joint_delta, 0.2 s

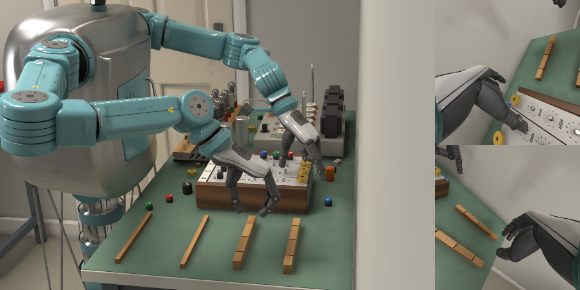R joints 87 75 -90 120 53 -60 56, 486 -331 133, -1 0 -100, 100 0 -1, 30, tips 15 24 124, 24 69 126, 6 69 125. L joints 83 9 -86 80 50 -61 46, 557 -66 101, 0 -1 -100, -85 53 0, 72, tips 16 12 123, 16 -106 123, 6 -43 75. Torso joints 306. Base. Camera 675 -1302 643, -23 90 -36, 97 23 -6

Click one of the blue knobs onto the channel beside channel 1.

R500500500500500499500500t500500500i500501500m500500500 L498513505516483474547484t499487502i499514502m500500500 B500500500
